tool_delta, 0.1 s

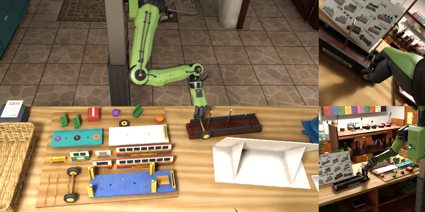R 251 1096 1025, 3 100 -8, 19 -9 -98, 11, tips 15 33 125, 21 58 126, 4 59 125, -12 52 122. Base. Camera 1172, 3 72 70, 100 -4 0

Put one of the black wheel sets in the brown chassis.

R501499504500500500489t501520493i499487496m500491496r500501500 B500500500
